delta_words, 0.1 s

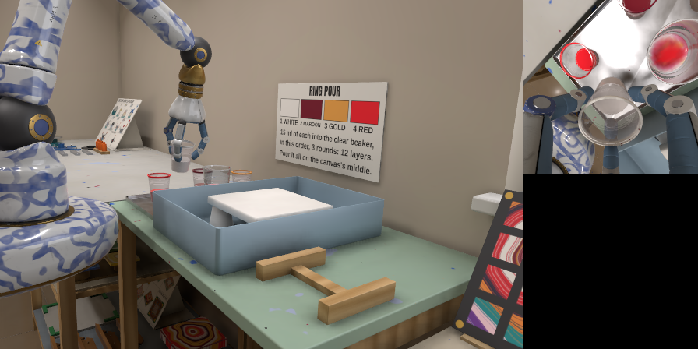R -200 143 1029, -16 98 15, 81 22 -54, 45, tips 0 -31 147, 27 16 146, -26 15 146. Base. Camera 290, 1 18 98, 100 -4 0

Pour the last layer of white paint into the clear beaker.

R right 14 up 4 away 24 tipaway 6 cw 5 tipleft 6 close 14t500509497i489493496m509495497 B500500500
